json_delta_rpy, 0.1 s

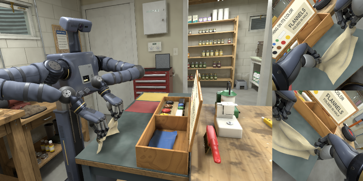R 409 -309 71, 5 1 -100, 94 34 5, 0, tips 16 44 122, 27 56 126, 4 57 125, -13 51 122, -27 53 109. L 381 -130 71, 5 -1 -100, -99 14 -5, 0, tips 16 -42 125, 21 -53 127, 2 -48 125, -13 -47 122, -28 -49 110. Base. Camera 854 -855 432, -41 88 -25, 91 41 -7

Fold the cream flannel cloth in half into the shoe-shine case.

{"right": {"position": {"x": -2.6, "y": -0.3, "z": 4.0}, "rotation": {"roll": -0.2, "pitch": 0.8, "yaw": 0.0}, "ring": {"ring_x": 0.0, "ring_y": -1.2, "ring_z": 0.1}, "little": {"little_x": -0.1, "little_y": -1.0, "little_z": 0.0}}}
